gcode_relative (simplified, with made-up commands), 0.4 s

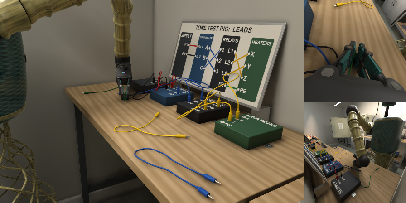R 613 18 880, -24 -76 -61, -95 30 0, 11. Base. Camera 194 -1133 1230, 42 86 -30, 90 -44 0

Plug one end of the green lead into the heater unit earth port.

G91 G1 X-0.5 Y-0.4 Z50.4 A1.3 B-0.5 C0.2 S0.0
